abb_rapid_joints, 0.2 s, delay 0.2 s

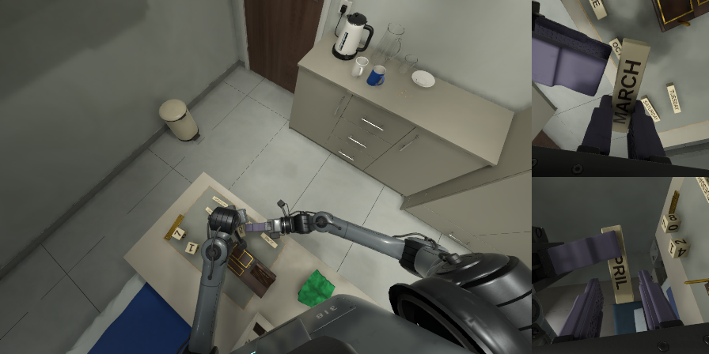R joints -9 32 -41 94 -25 25 -89, 312 1 231, 34 94 -7, 6 -10 -99, 42. L joints -6 2 -32 111 -5 -93 28, 363 28 237, 15 -11 -98, 15 98 -9, 21. Torso joints 661. Base. Camera 211 -23 988, 33 -15 -93, -41 -91 0
T_ROB_R: MoveAbsJ [-8.9,31.9,-40.7,93.8,-24.9,25.2,-89.5], vmax, fine, tool0;
T_ROB_R: g_MoveTo 41.8;
T_ROB_L: MoveAbsJ [-6.2,2.3,-31.5,110.7,-4.9,-93.4,27.8], vmax, fine, tool0;
T_ROB_L: g_MoveTo 21.0;
Set_torso [661.1];
Set_base [0.0,0.0,0.0];

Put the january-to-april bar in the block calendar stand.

T_ROB_R: MoveAbsJ [-7.1,28.7,-42.1,92.2,-24.3,22.6,-89.8], vmax, fine, tool0;
T_ROB_R: g_MoveTo 15.4;
T_ROB_L: MoveAbsJ [-6.3,2.2,-31.5,110.7,-4.9,-93.5,27.8], vmax, fine, tool0;
T_ROB_L: g_MoveTo 11.1;
